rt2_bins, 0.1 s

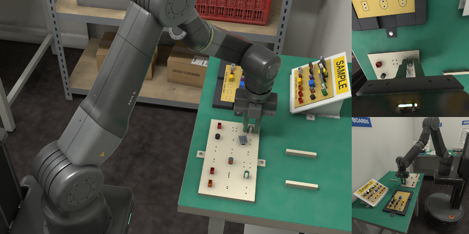R 463 345 14, 0 0 -100, 100 -4 0, 19. Base. Camera 374 -618 960, -9 72 -69, 99 14 1

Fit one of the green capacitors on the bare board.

0 128 128 128 128 128 128 236 128 128 128
